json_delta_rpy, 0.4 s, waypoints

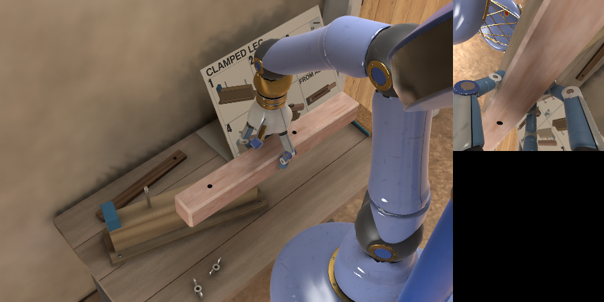R 381 -52 261, 0 0 -100, 100 -8 0, 44, tips 0 -49 147, 11 17 142, -15 16 143. Base. Camera -107 540 1153, 47 -45 -76, -70 -71 -1

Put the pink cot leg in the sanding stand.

{"arm": {"position": {"x": 113.3, "y": 58.7, "z": -26.7}, "rotation": {"roll": -0.2, "pitch": 0.4, "yaw": -14.5}, "grip": 0.21, "thumb": {"thumb_x": 0.0, "thumb_y": 41.9, "thumb_z": -15.0}, "index": {"index_x": 6.1, "index_y": -27.0, "index_z": -5.2}, "middle": {"middle_x": -6.4, "middle_y": -25.5, "middle_z": -5.2}}}
